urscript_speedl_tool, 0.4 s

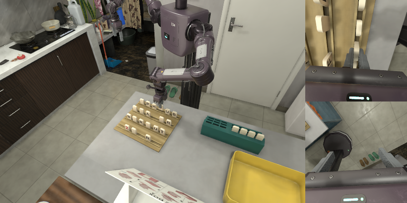R -301 553 1316, 0 100 0, -55 0 84, 110. L 1 872 865, 0 100 0, 51 0 86, 11. Base. Camera 943, -5 69 72, 100 6 0

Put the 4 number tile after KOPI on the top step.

speedl(in_tool([0.000, 0.001, 0.000, 0.00, 0.00, 0.00]), a=5) # right
rq_move(0) # right
speedl(in_tool([-0.066, -0.016, -0.112, 0.01, 0.00, -0.45]), a=5) # left
rq_move(255) # left
set_base([0.000, 0.000, 0.000])
